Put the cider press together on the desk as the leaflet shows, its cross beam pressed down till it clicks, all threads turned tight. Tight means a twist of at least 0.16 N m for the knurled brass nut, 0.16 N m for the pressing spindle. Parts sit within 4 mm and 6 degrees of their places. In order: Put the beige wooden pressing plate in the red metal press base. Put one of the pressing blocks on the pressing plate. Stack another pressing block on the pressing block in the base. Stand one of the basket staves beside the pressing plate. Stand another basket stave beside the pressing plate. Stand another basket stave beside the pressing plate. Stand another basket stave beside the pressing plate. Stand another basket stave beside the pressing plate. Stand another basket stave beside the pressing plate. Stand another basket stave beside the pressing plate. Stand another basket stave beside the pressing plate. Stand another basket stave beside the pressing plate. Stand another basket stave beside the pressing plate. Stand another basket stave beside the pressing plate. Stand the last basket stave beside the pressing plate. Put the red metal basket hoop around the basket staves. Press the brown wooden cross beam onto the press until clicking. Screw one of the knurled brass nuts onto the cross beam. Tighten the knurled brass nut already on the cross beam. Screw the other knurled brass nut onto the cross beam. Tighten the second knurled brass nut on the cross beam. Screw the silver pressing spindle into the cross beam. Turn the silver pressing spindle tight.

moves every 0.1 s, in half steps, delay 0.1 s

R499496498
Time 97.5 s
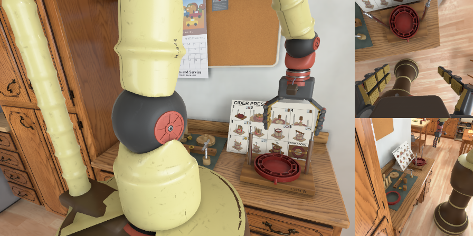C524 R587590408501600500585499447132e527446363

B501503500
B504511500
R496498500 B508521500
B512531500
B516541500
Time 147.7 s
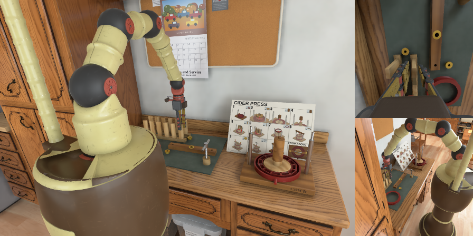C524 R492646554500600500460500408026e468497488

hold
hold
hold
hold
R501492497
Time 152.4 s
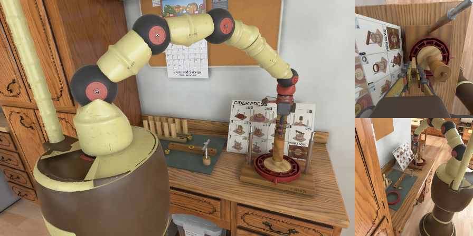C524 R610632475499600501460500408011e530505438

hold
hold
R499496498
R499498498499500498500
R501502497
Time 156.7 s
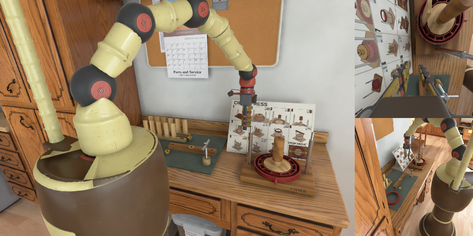C524 R576628505500600501460501408028e511491455

R414498570
R413500568
R414498570
R414498570
R414498570
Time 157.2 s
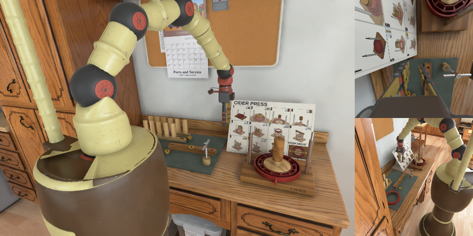C524 R553629523501600500460501408028e499489466

R416500568
R416500568
R416500568
R416498568
R416500568
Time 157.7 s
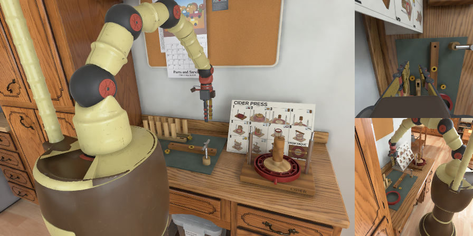C524 R531630543501600500460501408028e487490476

R417500567
R419500566501500502500
R421500562
R428502558
R442506547
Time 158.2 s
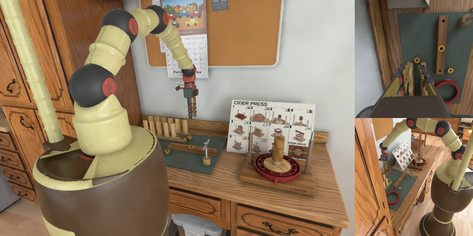C524 R509631561500600500460500408028e475494486

R458512531
R478516517
R491510508
R497504499
hold
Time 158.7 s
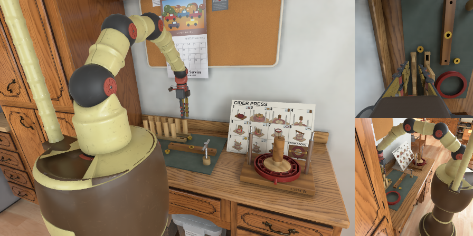C524 R499634570500600500460500408028e470500491

hold
hold
hold
R504498495
R506498494
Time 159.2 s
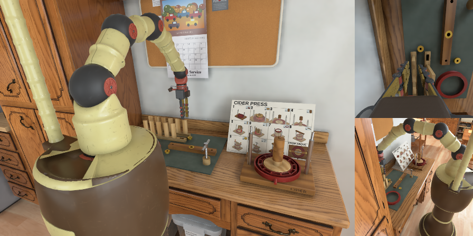C524 R498634570500600501460501408028e470500491

hold
hold
hold
R502510496
R503528498497500499500
R503542498
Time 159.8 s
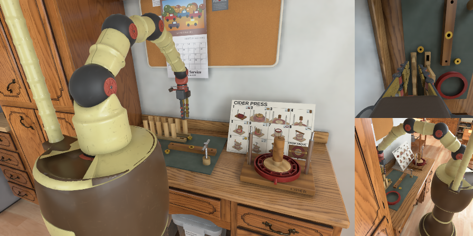C524 R499635570500600501460501408028e470501491

R502542499
R500532496
R501516494
R500504496
hold
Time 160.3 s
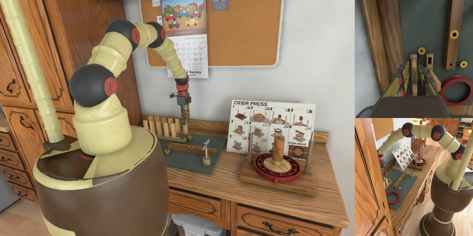C524 R500645570500600499460499408028e471508493

hold
R501498497500500500479
hold
hold
hold
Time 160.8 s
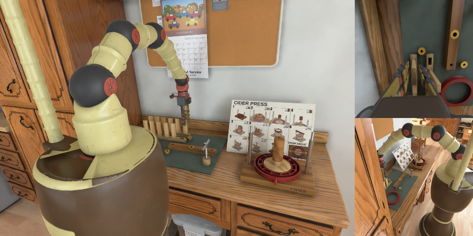C524 R500646570500600499460499408028e471509494

hold
hold
hold
hold
hold
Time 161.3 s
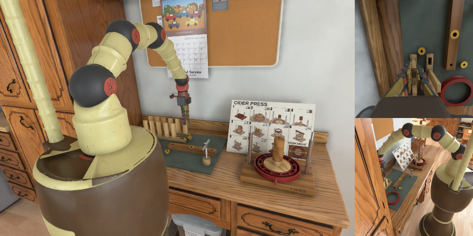C524 R500646570500600499460499408011e471509494

R501496497503500501496
R501492497
R500476496500500500500
R501456494
R508438490500498500500
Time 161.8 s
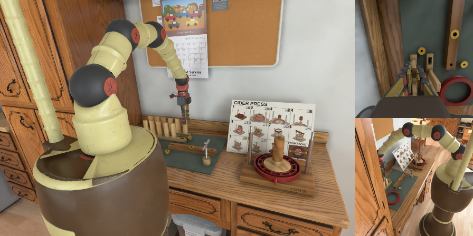C524 R500644569500600500460500408011e471507493

R518430476
R536436448500494500500
R554450425498490501500
R564470411498488501500
R570482410498488501500
